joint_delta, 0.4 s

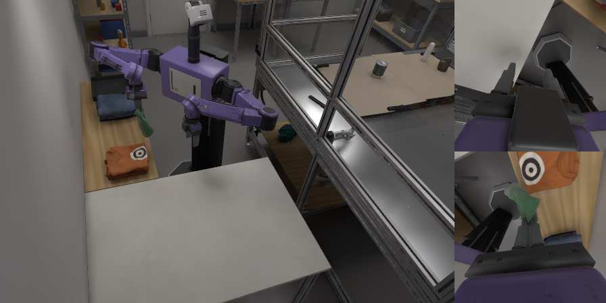R joints 110 48 92 126 71 117 -2, 361 -118 296, 0 0 -100, 68 -74 0, 4. L joints 104 68 89 136 -39 -116 82, 354 204 250, 0 0 -100, -43 -90 0, 59. Torso joints 756. Base. Camera 1302 878 1329, -64 -32 -70, -51 86 7

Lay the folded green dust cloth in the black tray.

R501499501501500501501496 L500501500502500500500500 B482502357
